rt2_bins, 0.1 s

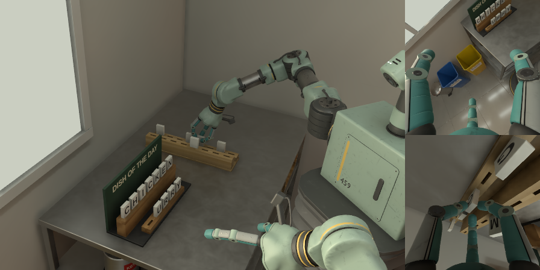R 172 -730 76, 24 -28 -93, 75 66 0, 23, tips 0 -19 147, 17 9 147, -18 10 147. L 491 69 363, 30 -70 -65, -90 -44 5, 142, tips 0 82 147, 71 -41 147, -71 -41 147. Base. Camera 840 519 991, -40 -74 -54, -89 44 6

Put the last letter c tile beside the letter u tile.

0 128 128 126 128 128 128 232 128 129 128 127 127 128 129 127 128 128 128 128 128 128 128 0 128 128 128 128 128 128 128 128 128 128 128 128
